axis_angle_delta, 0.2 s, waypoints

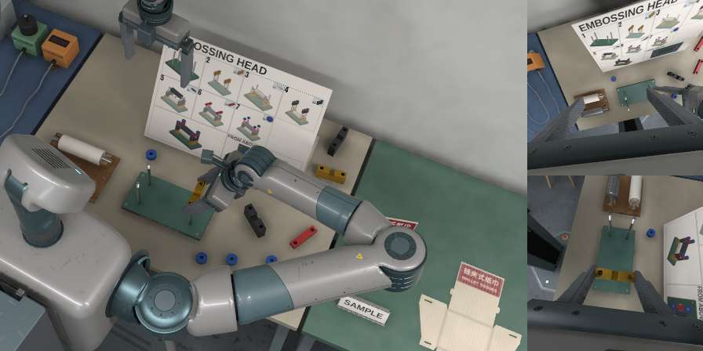R 403 -106 116, -6 50 -87, 99 11 0, 76. L 519 65 352, 0 0 -100, 0 -100 0, 128. Base. Camera -295 -490 1617, 48 16 -86, 47 -87 10

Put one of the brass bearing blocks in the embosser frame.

right position: 0.0 0.1 0.1; rotation: 0.11 -0.64 0.76 0.1; gripper: 6.5
left position: 0.0 0.0 0.0
base: 0.0 0.0 0.0
